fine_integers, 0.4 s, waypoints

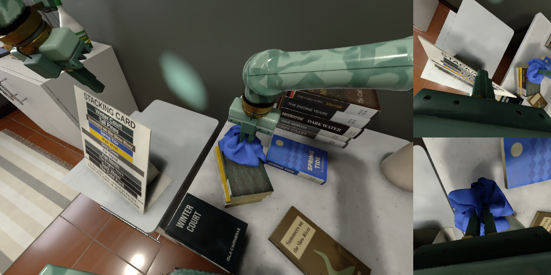R 508 -56 852, 1 0 -100, -29 -96 0, 9. L 491 310 1004, 29 -20 -93, -6 -98 19, 0. Base. Head 9 52. Camera 200 12 1235, 61 9 -78, 15 -99 0
50772,-5566,85214,31056,-4663,126,900,49096,31019,100395,29053,-413,4432,0,0,0,0,1500,9002

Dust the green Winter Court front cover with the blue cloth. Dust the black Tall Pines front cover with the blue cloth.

41771,-8322,85035,31049,-4674,97,465,49080,30984,100430,29056,-415,4436,0,25,3,0,1495,9001
